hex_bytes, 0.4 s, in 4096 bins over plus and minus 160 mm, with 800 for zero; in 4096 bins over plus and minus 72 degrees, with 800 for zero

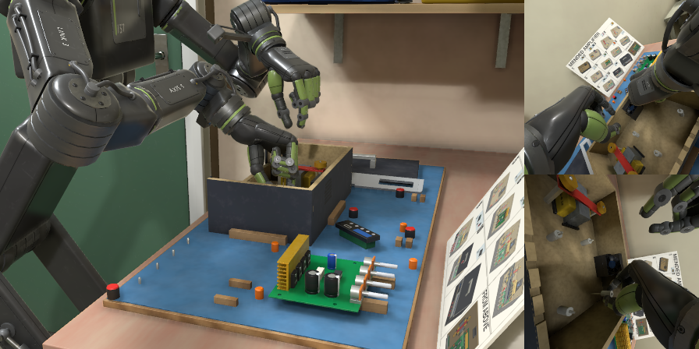R 29 310 912, 18 88 -44, 95 -4 32, 1, tips 15 35 124, 16 57 125, 7 45 63, -10 43 56, -22 42 51. L 56 208 1023, 11 98 -13, -64 17 75, 8, tips 15 -31 124, 16 -64 125, 6 -44 74, -10 -40 66, -21 -39 60. Base. Camera 390, 0 29 96, 100 1 0

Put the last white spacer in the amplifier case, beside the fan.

8167FB8317F9805804FFF8008008008008008008008008008008008008008008007FE8047FE800800800EB0800800800800800800800800800800800800800800800800800800
